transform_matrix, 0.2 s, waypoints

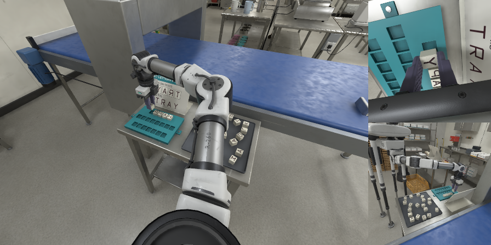R 847 187 67, 0 1 -100, 92 -39 0, 25. Base. Head 2 46. Camera 251 3 559, 70 2 -72, 3 -100 0
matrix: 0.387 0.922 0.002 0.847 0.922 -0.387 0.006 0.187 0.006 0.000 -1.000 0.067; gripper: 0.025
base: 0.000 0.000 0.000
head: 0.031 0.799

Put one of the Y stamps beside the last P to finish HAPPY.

matrix: 0.408 0.913 0.005 0.849 0.913 -0.408 0.005 0.189 0.007 0.003 -1.000 0.055; gripper: 0.000
